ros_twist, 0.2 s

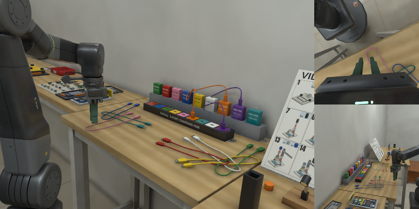R 326 137 46, 0 0 -100, 37 93 0, 21. Base. Camera -130 -672 385, 65 70 -29, 74 -67 4

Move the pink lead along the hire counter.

twist: {linear: {x: 0.026, y: -0.003, z: -0.059}, angular: {x: 0.00, y: 0.00, z: 0.00}}
gripper: {position: 0.021}
cmd_vel: {linear: {x: 0.000, y: 0.000}, angular: {z: 0.00}}
